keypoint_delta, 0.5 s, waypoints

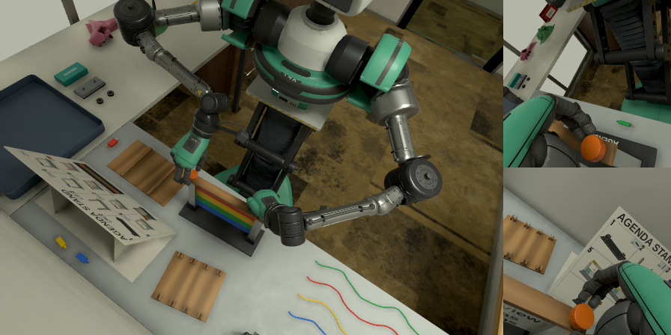R -48 761 435, 0 100 0, -57 0 -82, 35, tips 15 22 124, 24 72 126, 6 73 125, -10 41 59, -22 41 54. L 155 761 325, 1 100 0, 30 0 -95, 37, tips 15 -19 125, 24 -72 125, 6 -72 126, -10 -41 59, -22 -40 54. Base. Camera 990, 13 84 52, 99 -16 0

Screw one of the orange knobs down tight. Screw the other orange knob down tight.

R500499502444500508555500489t500499500i500500500m501499500r500499505l501499505 L502500501532500540465500458t500498500i500500500m500500500r500500505l500500504 B500500500
